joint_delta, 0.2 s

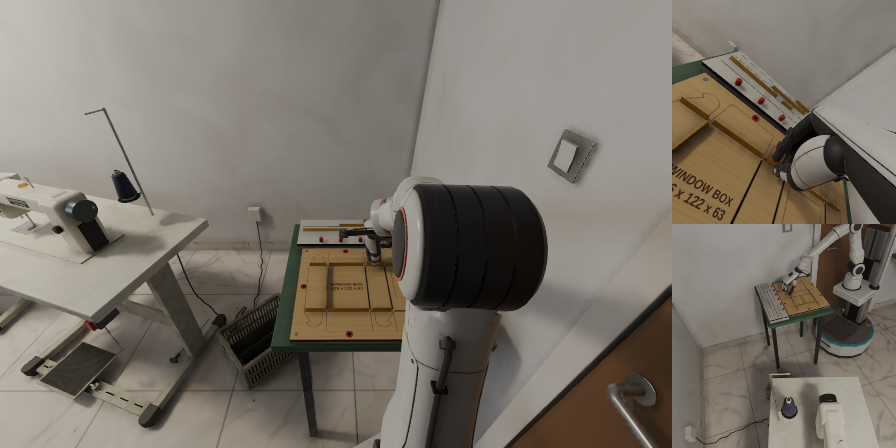R joints 27 10 117 -10 19 -6, 588 -254 848, -3 -7 -100, 92 -39 0, 0, tips 21 57 176, 34 76 177, 8 75 177, -14 61 80, -31 59 72. Torso joints 390. Base. Head -23 36. Camera 22 121 1473, 75 -32 -59, -39 -92 0

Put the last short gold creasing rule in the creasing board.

R506503498552500447500t501516494i498494498m500492496r500500500l501500501 B500500500
